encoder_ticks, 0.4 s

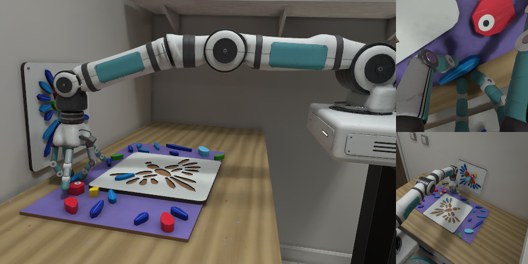R joints -8 80 30 0 70 4, 806 107 29, 1 0 -100, 100 7 1, 27, tips 0 -22 146, 111 -36 131, 13 17 146, -12 17 147, -111 -36 131. Torso joints 689. Base. Camera 335 817 350, 17 -96 -23, -98 -18 5
1955,2954,2389,2047,2840,2095,27,0,-22,146,111,-36,131,13,17,146,-12,17,147,-111,-36,131,689,0,0,2048

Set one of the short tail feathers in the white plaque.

1955,2960,2385,2047,2837,2095,28,0,-22,147,113,-36,129,12,18,147,-12,18,146,-113,-36,129,689,0,0,2048
